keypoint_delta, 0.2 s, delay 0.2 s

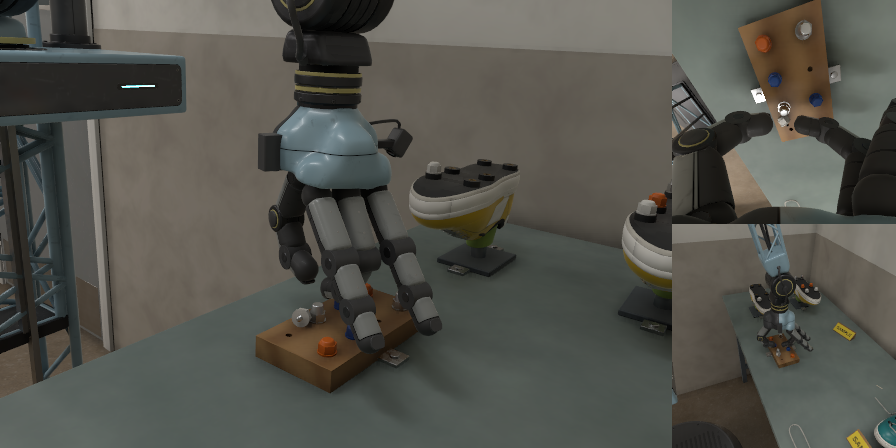R -4 223 513, 0 100 0, 55 0 -83, 23, tips 0 -25 158, 30 123 159, 0 22 160, -30 123 159. Camera 1083, 2 30 96, 100 -6 0

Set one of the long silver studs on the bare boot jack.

R500514498505500494496500508t500505499i500502498m500495499r500501499
